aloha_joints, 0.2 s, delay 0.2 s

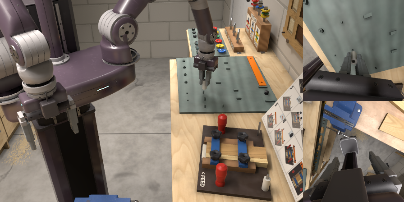R joints -11 -12 36 115 0 41 11, 320 -138 1162, 0 0 -100, 0 -100 0, 94. L joints 92 44 35 79 -1 22 -156, 44 598 932, -1 0 -100, 91 42 0, 18. Torso joints 858. Base. Camera 957 -245 1630, -72 44 -54, 55 84 -4
[1.606, 0.762, 0.611, 1.381, -0.015, 0.383, -2.730, 0.19, -0.186, -0.217, 0.634, 2.012, -0.001, 0.713, 0.187, 1.00, 0.858, 0.000, 0.000, 0.000]

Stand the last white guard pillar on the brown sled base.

[1.426, 0.654, 0.602, 1.451, -0.012, 0.435, -2.479, 0.00, -0.187, -0.216, 0.634, 2.011, -0.001, 0.714, 0.188, 1.00, 0.858, 0.000, 0.000, 0.000]
